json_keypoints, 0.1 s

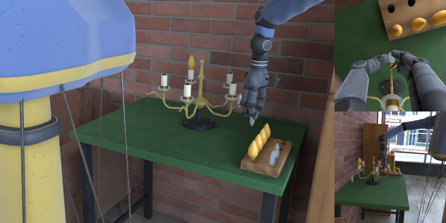R 669 -355 115, 0 0 -100, -97 25 0, 2, tips 0 -13 177, 15 12 178, -15 10 178. Base. Camera -544 -728 520, 80 51 -32, 54 -84 2
{"arm": {"points": [669.3, -355.1, 235.2, 679.6, -357.4, 115.2, 658.6, -352.0, 115.3], "thumb": [0.0, -13.3, 176.7], "index": [15.2, 11.7, 177.5], "middle": [-15.2, 10.1, 178.3]}, "base": [0.0, 0.0, 0.000]}

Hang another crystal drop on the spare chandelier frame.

{"arm": {"points": [674.7, -343.7, 231.5, 684.3, -345.8, 111.5, 664.9, -340.9, 111.5], "thumb": [0.0, -7.6, 174.7], "index": [15.2, 8.1, 176.0], "middle": [-15.2, 4.5, 176.2]}, "base": [0.0, -0.1, 0.000]}
